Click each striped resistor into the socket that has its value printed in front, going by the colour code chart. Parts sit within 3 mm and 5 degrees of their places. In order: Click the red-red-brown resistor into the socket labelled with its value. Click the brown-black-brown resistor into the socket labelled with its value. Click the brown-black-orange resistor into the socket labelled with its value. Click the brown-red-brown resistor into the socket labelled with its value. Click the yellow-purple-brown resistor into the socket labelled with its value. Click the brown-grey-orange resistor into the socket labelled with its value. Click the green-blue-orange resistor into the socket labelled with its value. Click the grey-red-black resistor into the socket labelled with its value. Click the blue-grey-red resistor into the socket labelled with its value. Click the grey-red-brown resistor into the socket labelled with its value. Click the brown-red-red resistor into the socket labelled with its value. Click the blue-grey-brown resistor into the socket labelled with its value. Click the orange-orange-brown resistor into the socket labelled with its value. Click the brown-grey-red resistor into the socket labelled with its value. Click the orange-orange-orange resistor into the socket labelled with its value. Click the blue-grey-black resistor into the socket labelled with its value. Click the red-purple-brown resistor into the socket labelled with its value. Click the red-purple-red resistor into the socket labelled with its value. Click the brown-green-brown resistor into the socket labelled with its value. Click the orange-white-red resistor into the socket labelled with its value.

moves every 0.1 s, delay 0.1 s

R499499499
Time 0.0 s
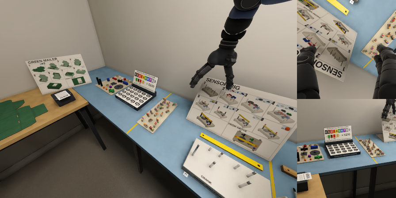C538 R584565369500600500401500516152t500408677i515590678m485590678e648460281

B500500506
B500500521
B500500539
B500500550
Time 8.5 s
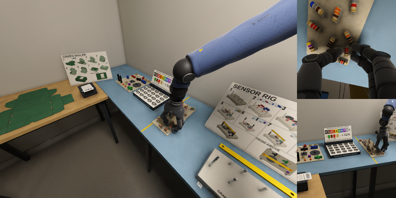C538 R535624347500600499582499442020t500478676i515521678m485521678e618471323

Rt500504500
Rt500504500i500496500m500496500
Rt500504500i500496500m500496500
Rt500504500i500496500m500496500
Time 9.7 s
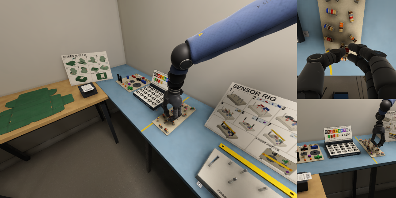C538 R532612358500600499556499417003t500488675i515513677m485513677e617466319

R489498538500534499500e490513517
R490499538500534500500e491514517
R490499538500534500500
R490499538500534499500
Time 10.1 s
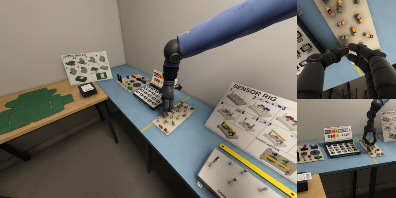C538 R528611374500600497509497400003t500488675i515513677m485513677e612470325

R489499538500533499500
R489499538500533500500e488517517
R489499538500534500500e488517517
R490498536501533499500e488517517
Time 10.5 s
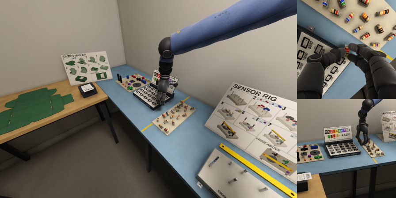C538 R524611391499600496461496408003t500488675i515513677m485513677e607477333

R491498531501530500500e491517515
R493500525501525500500e493516512
R495504515501517500500e496514510
R497508506501509500500e498512508
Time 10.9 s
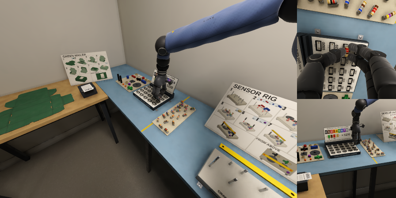C538 R521611403497600497427496432003t500488675i515513677m485513677e603483339

R499509501e500509505
R499508500
R499504499
hold
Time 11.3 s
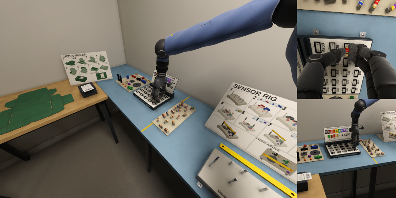C538 R521615404497600498424496435003t500488675i515513677m485513677e602487341

R499499499
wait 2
R499500500498498502500
R499502500497497504500
R499504501498498503500
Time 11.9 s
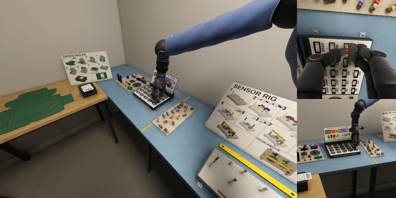C538 R521615404496600497425495434003t500488675i515513677m485513677e603487341

R498504501
R497504500
R498505499
R499510499
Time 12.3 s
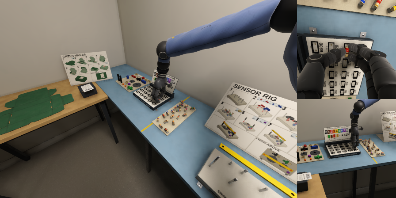C538 R520618405494600495426492433003t500488675i515513677m485513677e604490342

R499512499
R499516499
R499518499
R499519499
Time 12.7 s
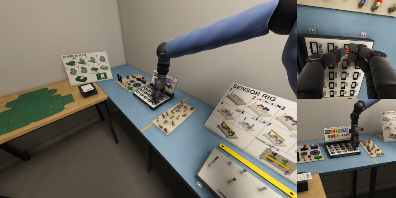C538 R520619406493600495426492433003t500488675i515514677m485513677e604491343

R499517499
R498510499
R498503499
R498499499e499497499
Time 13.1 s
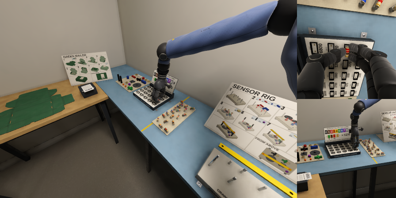C538 R521619406493600495426491433003t500488675i515514677m485514677e604492344

R498495499
R498495499
hold
hold
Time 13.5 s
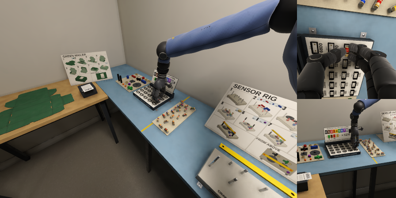C538 R521618405494600494426492433003t500488675i515514678m485513678e604490342

R498497499t500511495i500491496m500491496
Rt500501500i500501500m500501500
R498493499t500499500i500502500m500502500
R499487498500499500500t500498500i500503500m500503500
R500483493500494500500t500497499i500504500m500504500
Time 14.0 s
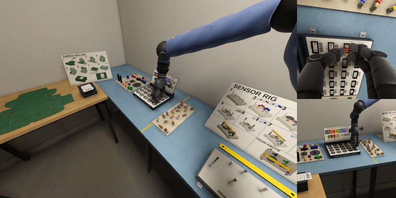C538 R520617405494600495426492433006t500486676i515515678m485515678e604490341

R502483485501488500500t500491500i500508500m500508500
R504488473501480499500t500486500i500511500m500512500
R506495462501474499500t500488501e506481486
R508498456501469499500i500506500
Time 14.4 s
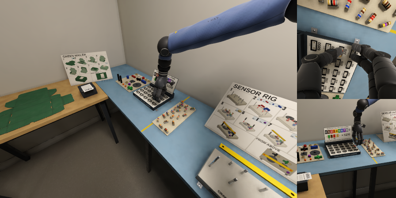C538 R522611396495600495443493418027t500475676i515524678m485524678e606484337

R508499452502468499500
R508499450502468499500
R508499451501468499500t500499500e512484482
R508500453501468499500e511485483
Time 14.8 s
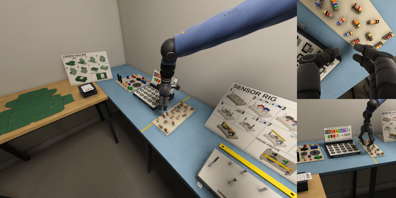C538 R526611377499600497486497401035t500471677i515528678m485528678e611475330

R508502456501469500500e511488484
R506507464501474500500
R505512472501480500500
R502512485500488500500
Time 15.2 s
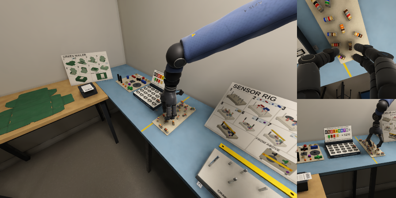C538 R530614359500600500531500405036t500470677i515528678m485528678e615470323

R500509495
R498505499
hold
hold
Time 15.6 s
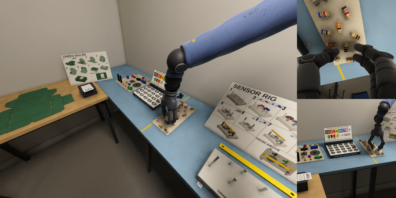C538 R530617357500600499535499406036t500470677i515528678m485528678e615471324

hold
R499503499t500505500i500495500m500496500
R499509499
R499513500t500505500m500496500
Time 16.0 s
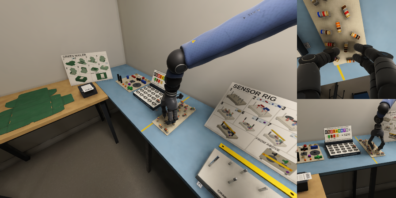C538 R530618357500600499535499406031t500473677i515526678m485527678e615472325

R499513500t500505500i500495500m500496500
R499510499t500505500i500495500m500496500
R500506499t500505500m500496500
R499502499t500505500i500495500m500496500
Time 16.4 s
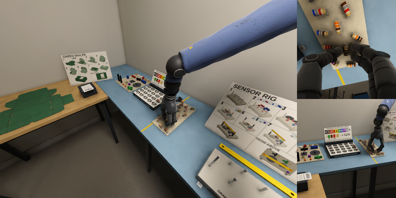C538 R530624358500600499535499406019t500479676i515520678m485521678e615476328

Rt500505500i500495500m500496500
Rt500505500i500495500m500496500
Rt500505500i500495500m500496500
Rt500505500i500495500m500496500
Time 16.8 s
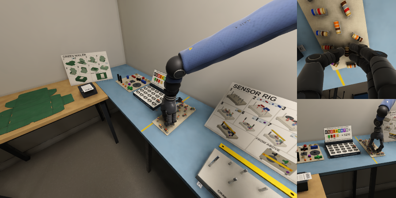C538 R530624357500600499535499406008t500485677i515515678m485517678e615476328

R500498499t500499500i500500499m500496500e501499499
R500493499t500508496i500494497m500495498e502496496
R498488500500502500500t500517492i500487495m500489495e503494494
R495480506500507500500t500524487i500482492m500484492e501492494
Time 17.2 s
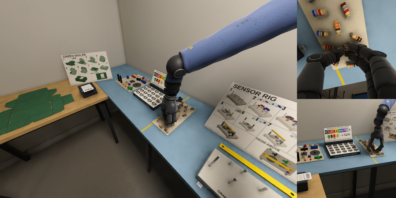C538 R530623357500600499534499406006t500486676i515514677m485515678e615475327

R490475515500512500500t500523489e496492496
R483475527499521499500t500522489i500482492m500484493e488496504
R477479537498529499500e481502511
R473487544498533500500e476509519
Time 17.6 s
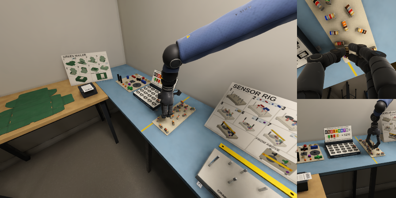C538 R525613366500600498511498401004t500488676i515513677m485515677e612471326

R471495547499534500500e474516524
R471499548499534500500e473520526
R471499549499534500500
R471499549500533500500
